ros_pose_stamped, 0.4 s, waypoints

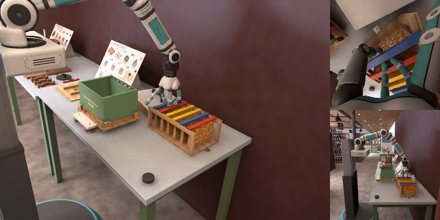R 651 -147 129, 0 0 -100, 0 -100 0, 30, tips 0 -23 147, 113 -37 129, 13 19 146, -13 19 146, -113 -37 129. Base. Camera -189 -1037 718, 60 65 -46, 75 -65 6
pose: {position: {x: 0.6512, y: -0.1465, z: 0.1291}, orientation: {x: 1.000, y: 0.001, z: -0.001, w: 0.000}}
gripper: {position: 0.0298}
thumb: {thumb_x: 0.0000, thumb_y: -0.0233, thumb_z: 0.1468}
index: {index_x: 0.1127, index_y: -0.0367, index_z: 0.1292}
middle: {middle_x: 0.0130, middle_y: 0.0186, middle_z: 0.1461}
ring: {ring_x: -0.0133, ring_y: 0.0185, ring_z: 0.1463}
little: {little_x: -0.1125, little_y: -0.0367, little_z: 0.1292}
base: {forward: 0.0000, left: 0.0000, turn_left: 0.000}

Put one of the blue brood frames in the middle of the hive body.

pose: {position: {x: 0.6512, y: -0.1466, z: 0.1292}, orientation: {x: 1.000, y: 0.001, z: 0.000, w: 0.000}}
gripper: {position: 0.0183}
thumb: {thumb_x: 0.0000, thumb_y: -0.0165, thumb_z: 0.1468}
index: {index_x: 0.1120, index_y: -0.0364, index_z: 0.1302}
middle: {middle_x: 0.0100, middle_y: 0.0132, middle_z: 0.1470}
ring: {ring_x: -0.0093, ring_y: 0.0129, ring_z: 0.1472}
little: {little_x: -0.1121, little_y: -0.0362, little_z: 0.1300}
base: {forward: 0.0000, left: 0.0001, turn_left: 0.000}
